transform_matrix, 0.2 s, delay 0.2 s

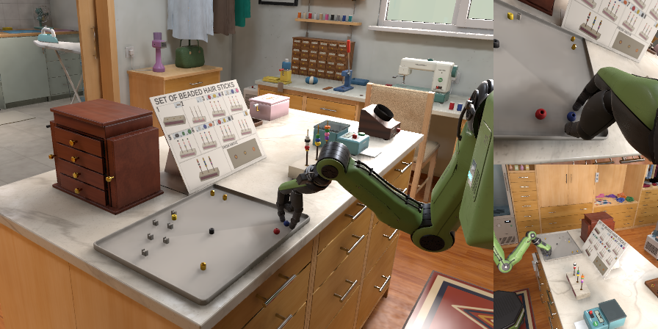R 465 -290 19, 5 6 -100, 77 -64 0, 13, tips 15 27 125, 15 66 125, 6 43 74, -10 40 66. Base. Camera 279 697 551, 27 -89 -36, -95 -31 4
matrix: 0.642 0.765 0.053 0.465 0.762 -0.644 0.065 -0.290 0.084 -0.001 -0.996 0.019; gripper: 0.013; thumb: 0.015 0.027 0.125; index: 0.015 0.066 0.125; middle: 0.006 0.043 0.074; ring: -0.010 0.040 0.066
base: 0.000 0.000 0.000

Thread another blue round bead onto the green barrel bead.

matrix: 0.640 0.766 0.051 0.466 0.764 -0.642 0.064 -0.289 0.082 -0.002 -0.997 0.019; gripper: 0.004; thumb: 0.015 0.033 0.125; index: 0.015 0.062 0.125; middle: 0.006 0.043 0.073; ring: -0.010 0.040 0.065
